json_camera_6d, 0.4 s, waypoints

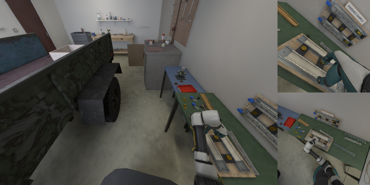R 486 269 624, 0 76 65, 100 0 0, 47, tips 15 16 125, 24 78 125, 6 78 125, -10 40 66, -21 39 60. Base. Camera 698, 0 -77 -64
{"arm": {"position": [0.486, 0.269, 0.624], "rotation": [-0.004, -0.650, 0.760, 1.000, -0.002, 0.004], "gripper": 0.047, "thumb": [0.015, 0.016, 0.125], "index": [0.024, 0.078, 0.125], "middle": [0.006, 0.078, 0.125], "ring": [-0.010, 0.040, 0.066], "little": [-0.021, 0.039, 0.060]}, "base": [0.000, 0.000, 0.000]}

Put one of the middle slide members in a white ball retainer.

{"arm": {"position": [0.483, 0.299, 0.588], "rotation": [-0.417, -0.582, 0.698, 0.909, -0.271, 0.318], "gripper": 0.037, "thumb": [0.015, 0.018, 0.124], "index": [0.023, 0.076, 0.126], "middle": [0.006, 0.076, 0.125], "ring": [-0.010, 0.040, 0.066], "little": [-0.021, 0.039, 0.060]}, "base": [0.000, 0.000, 0.000]}
